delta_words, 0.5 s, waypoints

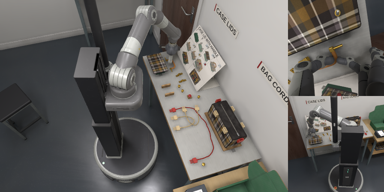R 210 1328 1225, 0 100 1, 15 -1 99, 5, tips 0 -16 158, 30 107 170, 0 12 159, -30 107 171. Base. Camera 2164, -1 84 54, 100 1 0

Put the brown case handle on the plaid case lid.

R left 1 up 26 tipaway 0 close 5t500505497i500492505m500495497r500492504 B500500500
